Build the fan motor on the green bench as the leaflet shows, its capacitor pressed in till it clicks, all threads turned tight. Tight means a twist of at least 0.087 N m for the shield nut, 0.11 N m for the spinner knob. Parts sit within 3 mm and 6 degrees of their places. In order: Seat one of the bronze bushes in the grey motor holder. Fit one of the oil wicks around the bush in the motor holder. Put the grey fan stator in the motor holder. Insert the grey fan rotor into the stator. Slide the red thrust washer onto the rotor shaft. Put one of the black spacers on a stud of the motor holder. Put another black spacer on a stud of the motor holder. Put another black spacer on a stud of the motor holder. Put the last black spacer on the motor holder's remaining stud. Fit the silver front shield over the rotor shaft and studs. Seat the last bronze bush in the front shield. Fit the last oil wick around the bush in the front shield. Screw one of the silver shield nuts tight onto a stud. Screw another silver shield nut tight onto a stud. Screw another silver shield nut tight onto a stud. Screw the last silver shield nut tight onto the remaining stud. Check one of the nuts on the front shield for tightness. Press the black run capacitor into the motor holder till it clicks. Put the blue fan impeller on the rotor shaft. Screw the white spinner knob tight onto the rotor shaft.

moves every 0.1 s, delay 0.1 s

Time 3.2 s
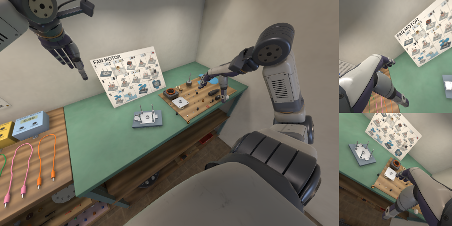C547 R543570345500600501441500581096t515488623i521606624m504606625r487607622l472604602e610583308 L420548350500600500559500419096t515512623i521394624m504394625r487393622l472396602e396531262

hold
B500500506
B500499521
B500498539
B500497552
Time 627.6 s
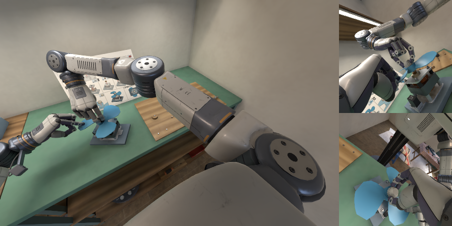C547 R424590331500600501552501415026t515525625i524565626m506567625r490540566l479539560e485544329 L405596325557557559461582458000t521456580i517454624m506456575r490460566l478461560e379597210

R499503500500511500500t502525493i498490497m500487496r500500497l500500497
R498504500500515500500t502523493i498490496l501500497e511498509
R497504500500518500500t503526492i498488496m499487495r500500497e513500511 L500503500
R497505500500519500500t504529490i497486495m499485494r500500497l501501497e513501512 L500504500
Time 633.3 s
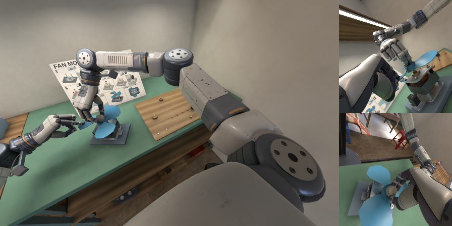C547 R423592331500600500465500406020t516528624i523566626m506561624r490543556l478542551e507543344 L405597326556557560461582459000t521456581i517449625m506456575r490460566l478461560e379598210

hold
hold
hold
hold
hold
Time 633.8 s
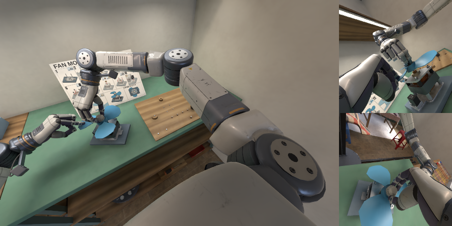C547 R423592331500600500465500406020t516528624i523566626m506561624r490543556l478542551e507543344 L405597326556557560461582459000t521456581i517449625m506456575r490460566l478461560e379598210

hold
hold
Rt508534485
hold
Rt507530489i498481493m499490496
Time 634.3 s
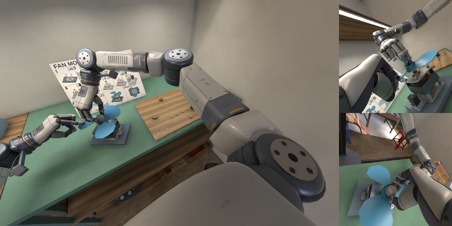C547 R423592331500600500465500406020t516528624i523566626m506561624r490543556l478542551e507543344 L405597326556557560461582459000t521456581i517449625m506456575r490460566l478461560e379598210

R499504501t503513497i499492498m500496498 L501503500
R499501501500500500500t500499500i500501500m500501500
R502499500500490500500t500497500i499503500m500503500 L501502501
R505497500500478500500t501496500i499505500m500504500 L501501501
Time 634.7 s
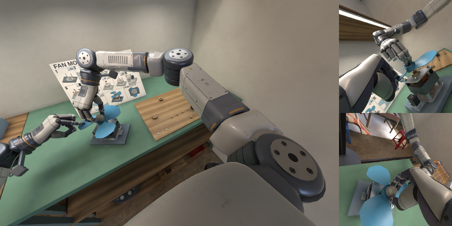C547 R423591331501600500466500406023t515526624i525567626m506562625r490543556l478542551e507543344 L405597326556557560461582459000t521456581i517450625m506456575r490460566l478461560e379598210

R505497499500463500500t501493500i499507500m500509500r500498504l501498502e468500483
R503498500500451500500t500495500i500505500m500510500l500499502e455500472 L501500500
R501500500500447500500t499498500i500502500m500508500r500498507l501498506 Li500499500
R499501500500451500500m500503500r500499505l500500504
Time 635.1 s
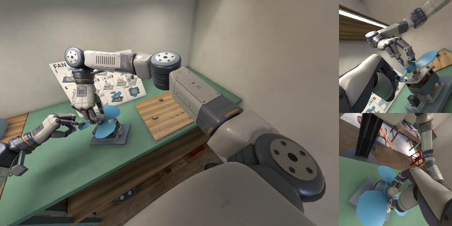C547 R424591331500600500516500401038t516520624i524574626m506572625r490541559l478541553e497544338 L405596325556557560461582458000t521456581i517452625m506456575r490460566l478461560e379597210

R500501500500467500500i500499500m500499501r500499504l500499502 Li499497500
R500501500500483499500r500500502l500500502
Rr500500502 Li499497500
Rm500499500r500500502 Li499496500
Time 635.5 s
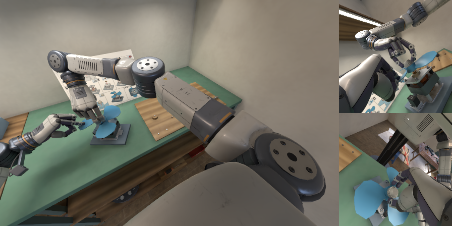C547 R424591331500600500552500415037t515521624i524573626m506573626r490540564l478540557e485545329 L405596325556557560461582458000t521456581i517451625m506456575r490460566l478461560e379597210

Rl500500502
R500500500r500500501
Li499496501
Rl501499501
hold
